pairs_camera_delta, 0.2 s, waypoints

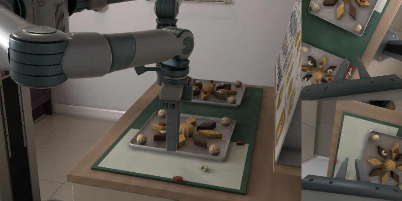R 56 108 1025, -1 94 35, 23 -34 91, 28. L 54 -69 1439, 0 94 34, -97 9 -24, 34. Base. Camera 518, 0 -94 -34

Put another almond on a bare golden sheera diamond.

R: position x=+8 y=+48 z=-68 rotation rx=-0.5 ry=-2.0 rz=-1.2 grip=-1 | L: rotation rx=+0.1 ry=-0.4 rz=-0.1 | base forward=-1 left=+0 turn_left=+0.0
